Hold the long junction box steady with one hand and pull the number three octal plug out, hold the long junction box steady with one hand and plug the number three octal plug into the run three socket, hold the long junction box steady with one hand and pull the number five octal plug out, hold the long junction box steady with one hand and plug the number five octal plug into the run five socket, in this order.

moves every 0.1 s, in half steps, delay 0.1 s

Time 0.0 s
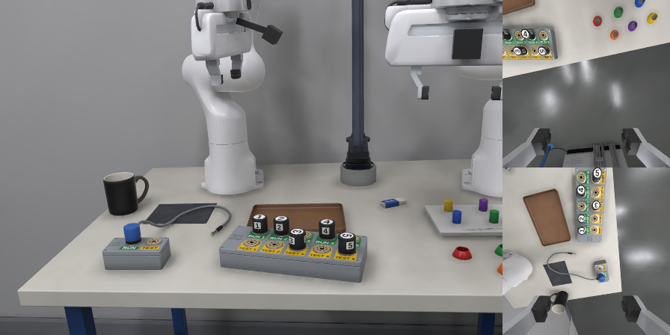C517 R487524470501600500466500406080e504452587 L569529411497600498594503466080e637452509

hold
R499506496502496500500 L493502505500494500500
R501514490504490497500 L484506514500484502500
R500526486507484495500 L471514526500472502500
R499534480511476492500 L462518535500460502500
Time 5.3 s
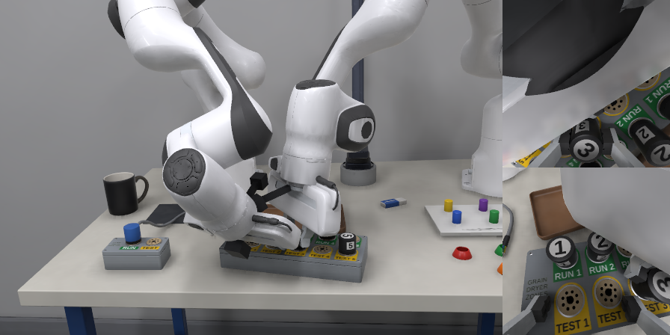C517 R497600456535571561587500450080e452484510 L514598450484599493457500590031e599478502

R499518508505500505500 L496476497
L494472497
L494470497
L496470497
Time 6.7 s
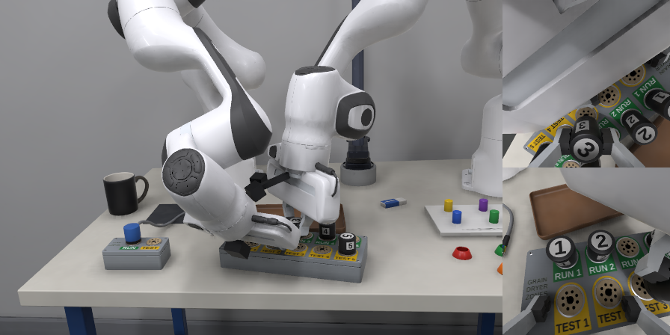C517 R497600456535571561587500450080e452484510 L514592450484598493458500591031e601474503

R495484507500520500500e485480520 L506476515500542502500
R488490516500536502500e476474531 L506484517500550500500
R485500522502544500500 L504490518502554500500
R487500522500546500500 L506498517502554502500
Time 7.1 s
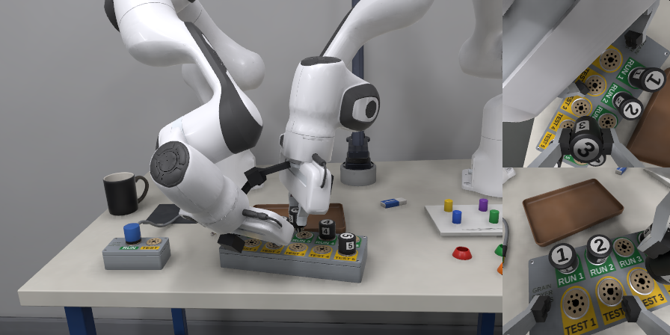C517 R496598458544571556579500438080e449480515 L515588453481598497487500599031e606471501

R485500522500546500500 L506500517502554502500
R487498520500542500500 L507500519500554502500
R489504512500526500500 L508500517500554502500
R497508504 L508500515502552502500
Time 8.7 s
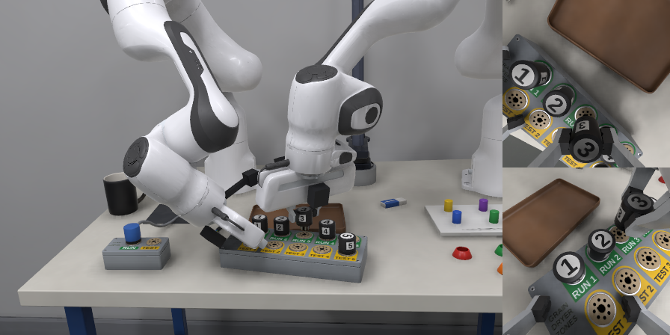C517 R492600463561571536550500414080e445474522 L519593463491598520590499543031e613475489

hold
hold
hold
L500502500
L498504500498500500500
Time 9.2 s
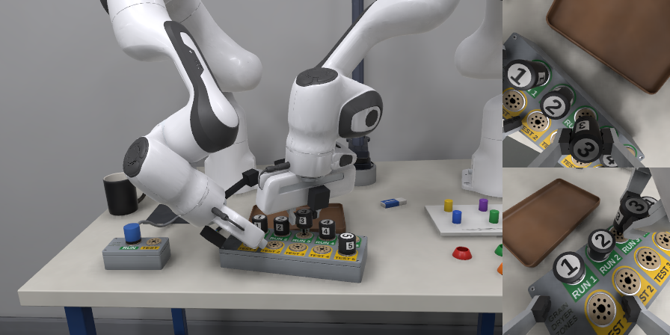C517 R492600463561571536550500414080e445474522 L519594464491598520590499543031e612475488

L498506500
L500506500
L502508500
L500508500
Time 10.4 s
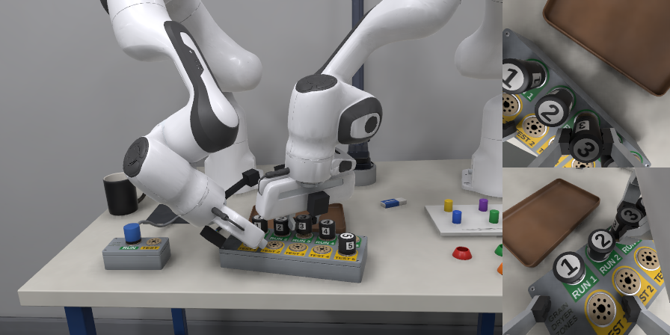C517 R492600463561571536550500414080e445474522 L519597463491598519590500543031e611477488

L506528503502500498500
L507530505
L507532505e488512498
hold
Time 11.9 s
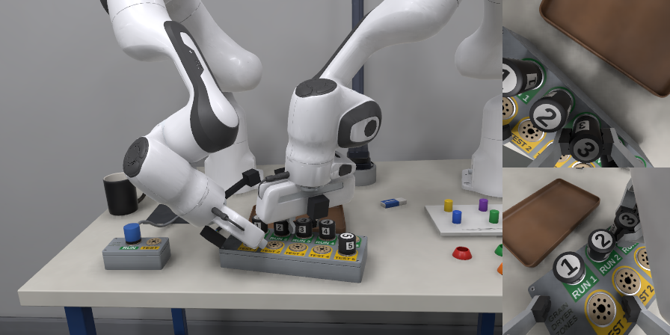C517 R492600463561571536550500414080e445474522 L519598463491598519591500542031e610477488

hold
L500496502
L500488502
L500474500
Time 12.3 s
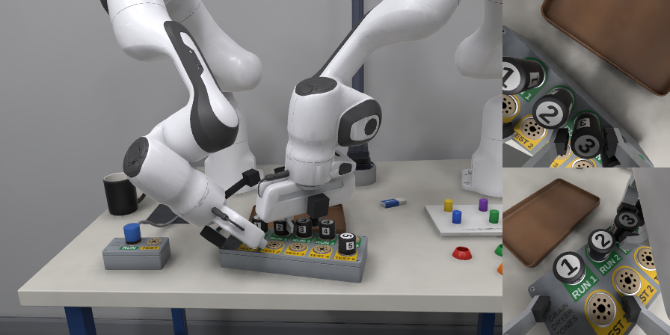C517 R492600463561571536550500414080e445474522 L519597463491598519591500542039e611477488

L500464500
L503464496500492498507
L512478486498478498500
L521488475498464498500
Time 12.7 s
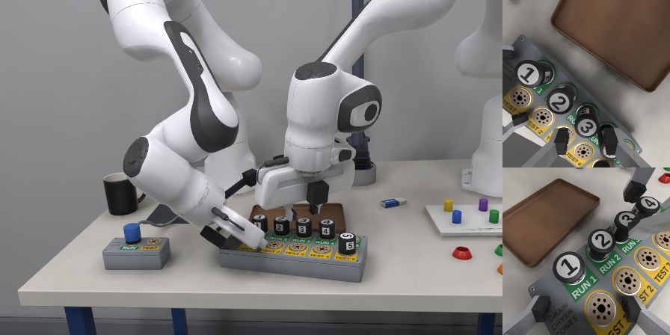C517 R492600463561571536550500414080e445474522 L519590463491598519589500545039e613473490

L524490469498452498500
L527488464496444497500
L528490466496442497500
L526492468497444496500
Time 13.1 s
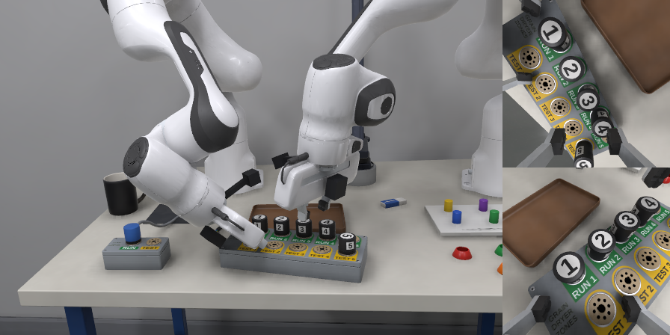C517 R492600463561571536550500414080e445474522 L524588456487598513569500573046e615469493

L524496471497444494500
R498498498 L522498471497444494500
R497484490 L523500475497444494500
R511478474500496500500 L521502475497444496500
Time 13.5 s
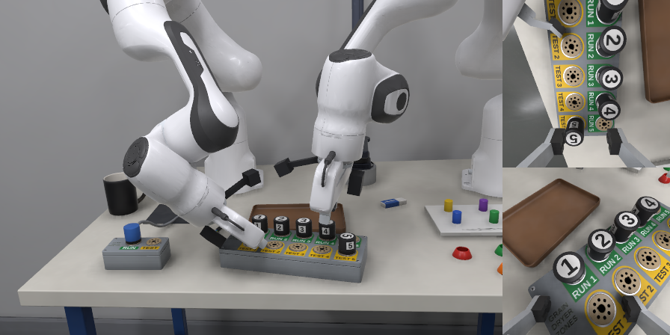C517 R492600463561571536550500414080e445474522 L529587450487599505530499595046e616467497

R541486460500490500500 L519506475499444496500
R567498461500486500500 L517510480499446494500
R576500468500484500500 L514508484499452494500
R579500473500484500500 L511506488499462496500
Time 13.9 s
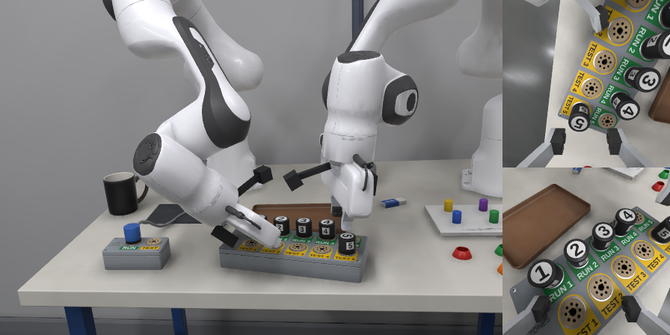C517 R500597456559571540556500417080e448477518 L534588444489599499487500599046e614466499

R580500479500486500500e524526467 L509506489500474498500
R563502486500490500500 L503506496500486498500
R529502492 L500506500
R506502497 L500504500500500500500
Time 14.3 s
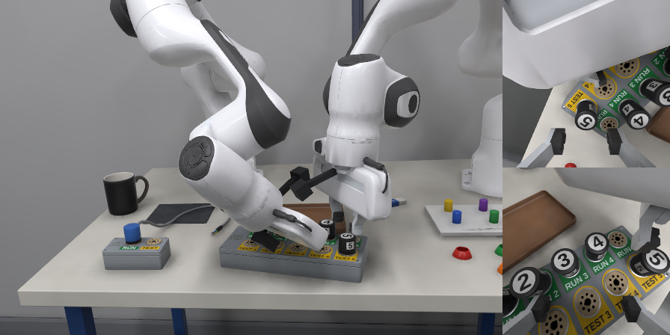C517 R516597451554571546564501423080e453482511 L536589442492600497465500594046e613467500

R498502500 L500502500
hold
L500502500
hold
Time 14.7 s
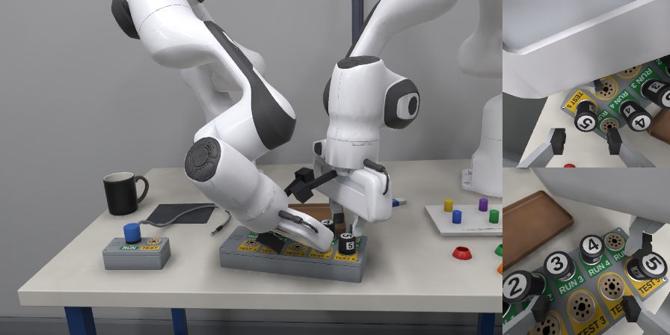C517 R517598451554571546564501423080e454483511 L536590442492600497465500594046e612467499

R500500500
hold
R500502500500498500500 L500504500
R500506500 L500512500
R500508500498500498500 L502522500
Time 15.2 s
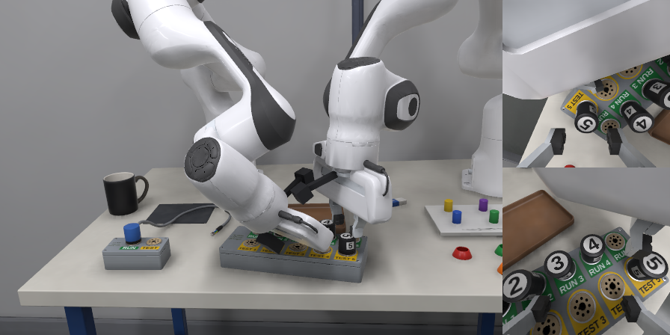C517 R517598451554571546565500424080e454483511 L536591442492600497465500594046e612467499

R500508500 L502528498
R500506500500500500500 L500530500
R500506500 L500524500
R500504500 L500516500
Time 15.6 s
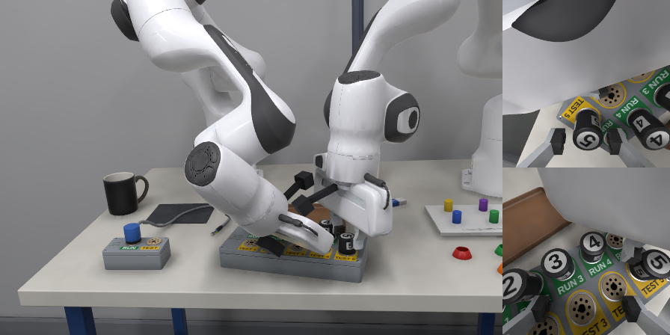C517 R517599451554571546565500424080e454484510 L536596442492600497465500594046e610470497

R500504500 L500508500
R500504502 L500504500500500500460
L500502500500500500460
R500504502 L500502500500500500460
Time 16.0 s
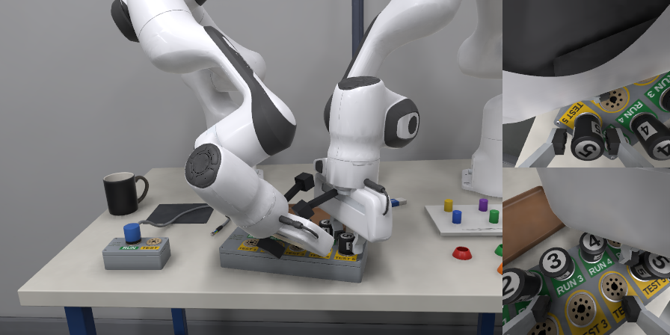C517 R517600451554571546565500424080e454484510 L536598442492600497465500594036e609472496

R500506502 L500500500500500500469
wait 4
R501510504502500502500 L500496500
R499514506504500503500 L498492498
R499516508504500503500 L497486496498500502500
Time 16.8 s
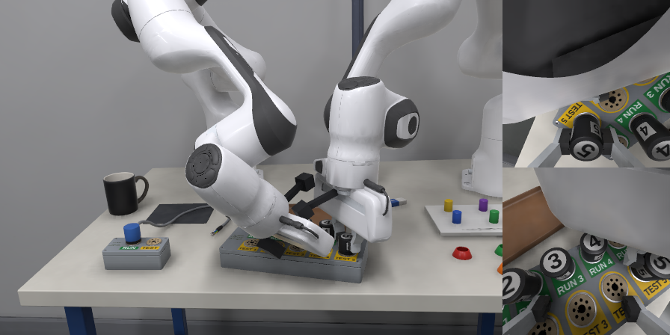C517 R517600451554571546565500424080e454484509 L536598442492600497465500594031e609472496

R499520508506500503500 L496480497
L496478497
L496474497
L496472497
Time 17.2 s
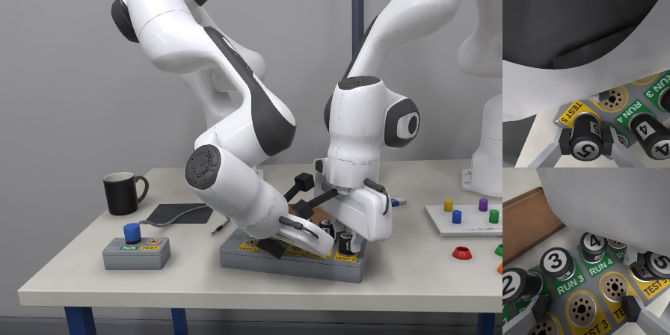C517 R517600451554570546565500424080e454484509 L536598442492600497465500594031e609471496

L496472497
L498472498
L502482502500500500500
hold
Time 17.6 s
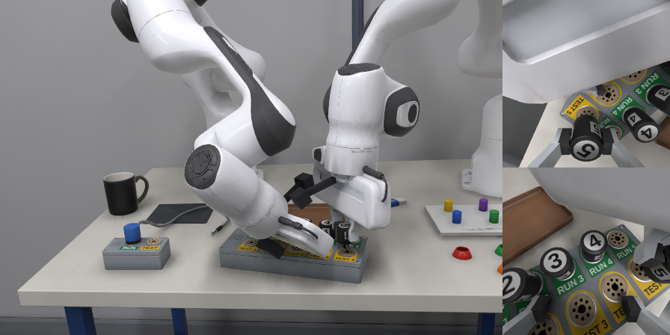C517 R517600450554570546565500424080e454484509 L535592441491599496465501594031e611469498

L502502502502500498500
hold
hold
hold
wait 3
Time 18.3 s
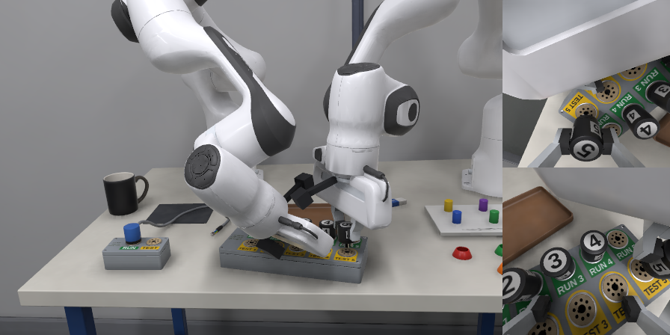C517 R517600450554570546565500424080e454484509 L536592442492600497465500594031e611469498

hold
R498502500503500504500 L503490506500486500500
R489486491498500502500 L504478512500470500500
R459484497488500514500 L504474516498458502500
R429494512476500529500 L506482515500450500500
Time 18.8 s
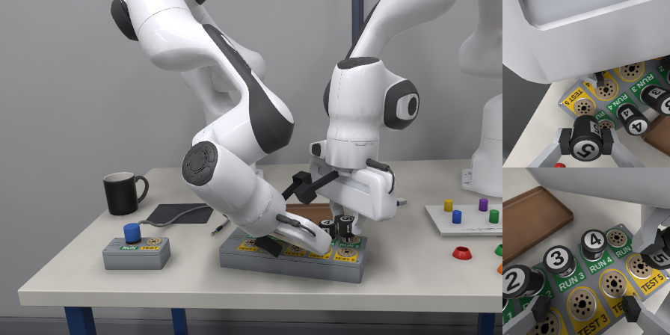C517 R515599450553572544565499424080e454484510 L536589444492600495451500587031e612467500

R420500533471502536500 L506490515500446500500e492490531
R427502542472502534500 L506496515500446500500
R456506530483500522500 L506500517498448500500
R485508512 L506500515498448498500
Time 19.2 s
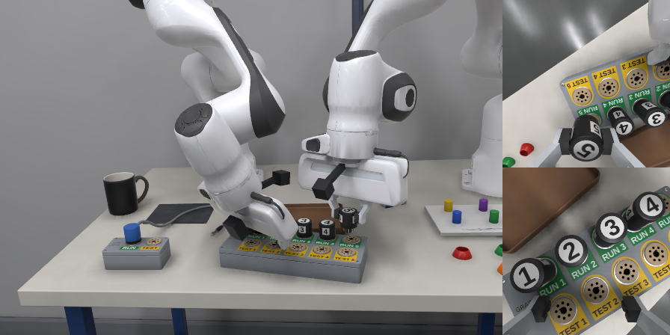C517 R499599456535590528564499423080e458469521 L538588447494599492420500560031e611464507

R498508502 L506502517500448498500
R500506500 L506502515500446500500
R502506500 L506504513498446500500
R502504500 L506506513498448500500
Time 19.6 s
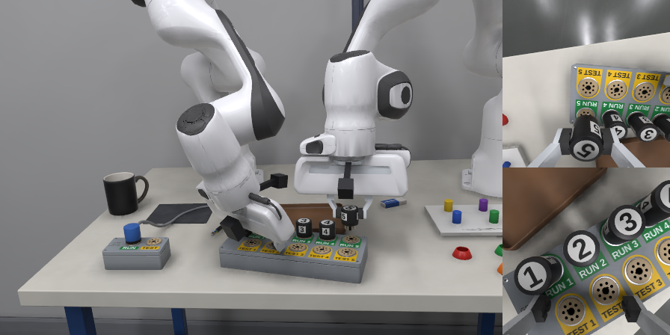C517 R498600457533590527564500423080e459469522 L539588450498599490402500522031e610464512

R500504502 L506510513500448500500
L506510511500448500500
R500506502 L503510510500456498500
L503510508500466498500
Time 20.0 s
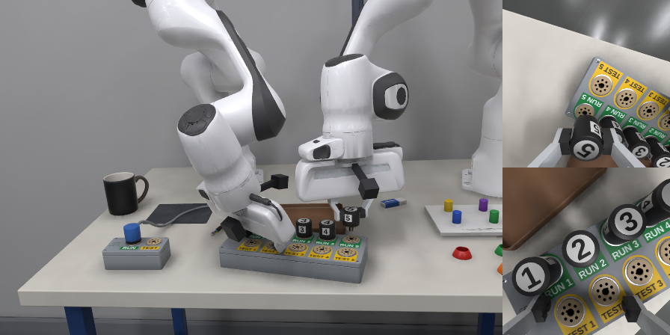C517 R498601457533591527564500423080e459469521 L540590453502599489402500481031e607464515

R500508502 L503508506498478500500
L501506504498488500500
L500508502500494500500
L500510500
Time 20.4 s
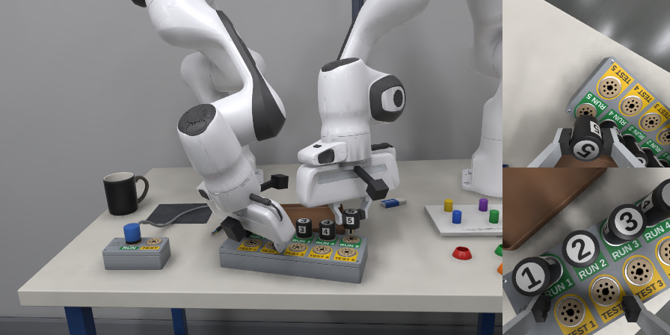C517 R498601457533591527564500423080e459469521 L541592454504599489406500467031e605465517

L500510500
L500506500
hold
hold
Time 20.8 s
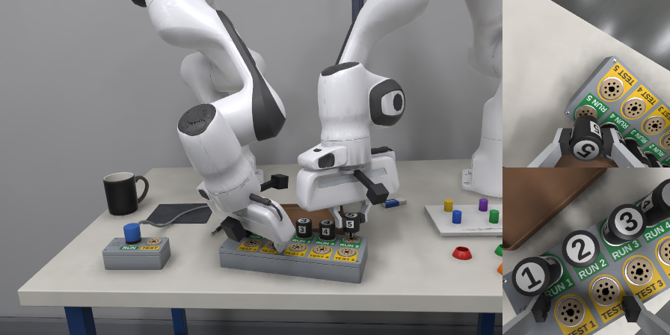C517 R498601457532591527564500423080e459469521 L541593454504599489406500466031e604466516

L500504500500498500500
L500508500
L500508500
L500506500
L500506500
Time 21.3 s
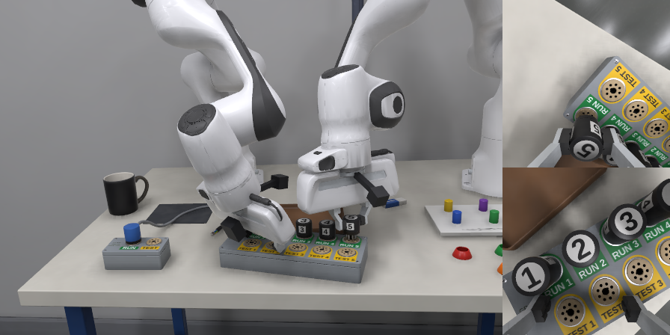C517 R498601457532591527564500423080e459469521 L541595454504599489406500466031e604467516

L500506500
L500510500
L500512500
hold
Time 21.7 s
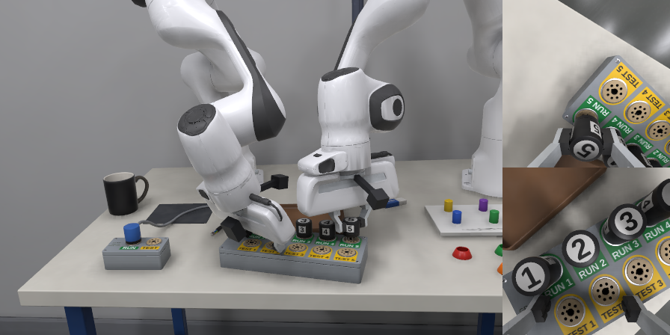C517 R498601457532591527564500423080e459469521 L541596454504599489406500466031e603467516

hold
L500506500
hold
L500508500
L500514500500500500500
L502520502
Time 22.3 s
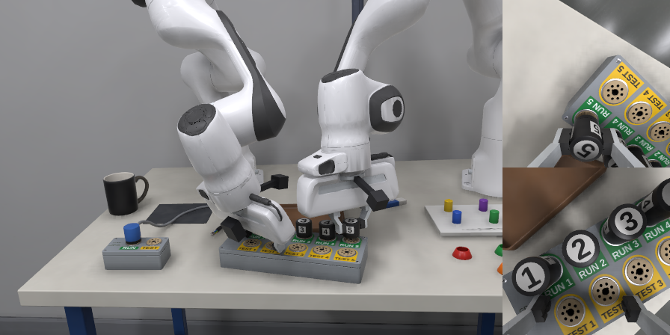C517 R498601457532591527564500423080e459469521 L541596454504599489406500466031e603467516

L504524501500500498500
L506528503
L506530503502500498500
L508532503
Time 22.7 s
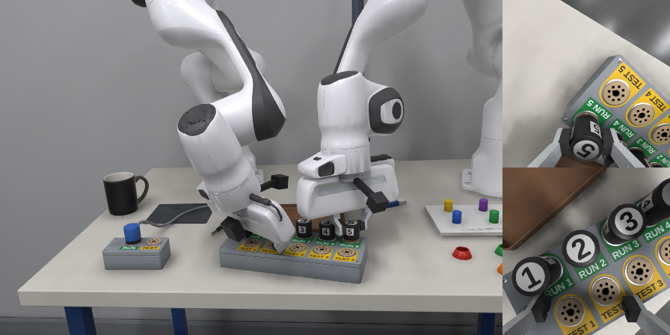C517 R498601457532591527564500423080e459469521 L541597454504599489406500466031e602468516

hold
hold
L506516503
L502506502500500498500
L500502500500500500500
L500498500
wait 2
L500496500500500500510
L500496500500500500508
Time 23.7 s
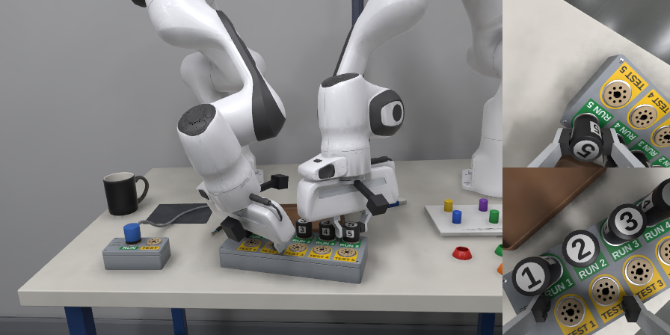C517 R498601457532591527564500423080e459469521 L541598454504599489406500466031e602469515

hold
hold
L500496500
L500488500
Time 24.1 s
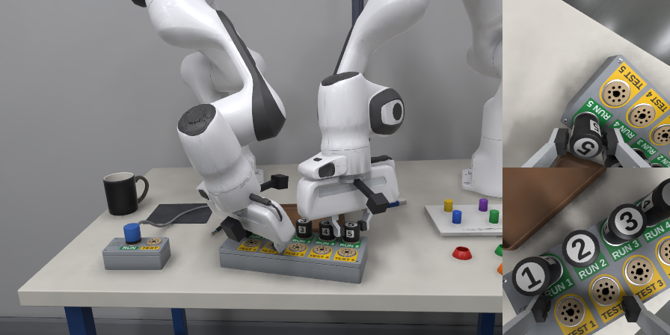C517 R498601457532591527564500423080e459469521 L541598454504599489406500466039e602468515

R500498502 L500474500
R498482500500500500500 L500464500
R492458497 L502450500500500500540
R481438494 L508438501500500500540
